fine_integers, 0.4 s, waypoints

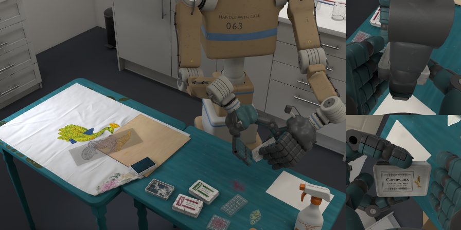R 651 -75 188, 37 54 -75, -6 -79 -60, 106, tips 0 -68 180, 43 64 184, 14 64 184, -14 64 184, -43 64 184. L 661 -46 170, -4 -77 -64, -98 17 -14, 58, tips 0 43 180, 43 -41 183, 14 -41 183, -14 -41 183, -43 -41 183. Camera 1686 -539 1147, -79 11 -60, 14 99 -1
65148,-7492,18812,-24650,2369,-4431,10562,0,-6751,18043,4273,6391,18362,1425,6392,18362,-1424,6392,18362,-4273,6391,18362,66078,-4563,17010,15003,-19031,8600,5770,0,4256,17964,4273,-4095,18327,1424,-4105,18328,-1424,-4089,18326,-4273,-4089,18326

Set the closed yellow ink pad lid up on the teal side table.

60546,-14188,28090,-24652,2370,-4429,10848,0,-6861,18046,4273,6591,18362,1424,6591,18362,-1424,6525,18357,-4273,6591,18362,66016,-4653,17018,17384,-16127,7135,4314,0,2037,17418,4273,-3011,18129,1424,-3007,18125,-1424,-3007,18129,-4273,-3007,18129
